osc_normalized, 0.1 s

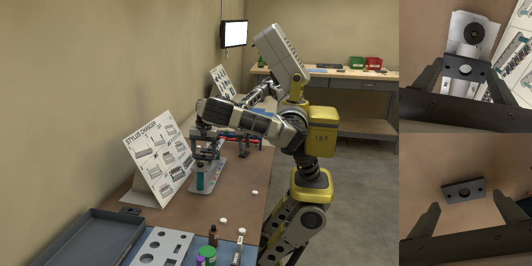R 262 -237 39, -17 3 -98, -17 -98 0, 88. L 386 129 143, 0 0 -100, 100 0 0, 73. Base. Camera 63 1332 707, 26 -90 -35, -96 -27 0

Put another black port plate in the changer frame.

[-0.001, -0.001, -0.041, 0.000, 0.000, 0.000, -0.60, -0.001, 0.000, -0.025, 0.000, 0.000, 0.000, -0.15, 0.000, 0.000, 0.000]
